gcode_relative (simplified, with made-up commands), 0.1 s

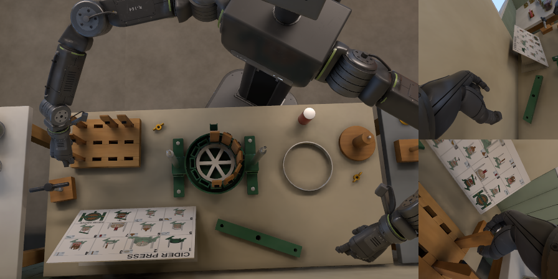R 609 -431 865, 12 -18 -98, 81 58 0, 27, tips 13 19 105, 20 59 105, 5 60 105, -8 33 56, -18 33 50. L 432 399 1142, 10 -4 -99, -93 34 -11, 32, tips 13 -9 104, 13 -70 106, 5 -36 62, -9 -34 56, -18 -32 50. Base. Camera 550 77 2048, -18 -11 -98, -50 87 0

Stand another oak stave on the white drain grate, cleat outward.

T2 G91 G1 X0.0 Y0.0 Z0.0 A0.0 B0.0 C0.0 S32.1
